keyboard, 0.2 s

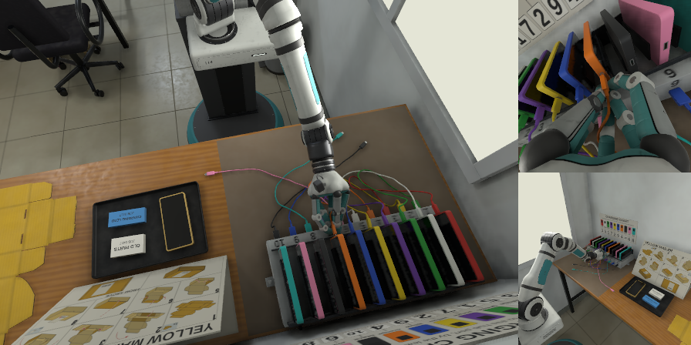R 185 694 133, 16 32 -93, -20 94 29, 0, tips 0 -5 150, 19 -6 144, 10 -5 148, 5 6 148, -5 4 149. Base. Camera 1599, -2 92 39, 100 2 0

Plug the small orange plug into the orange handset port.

> f1 s1 z45
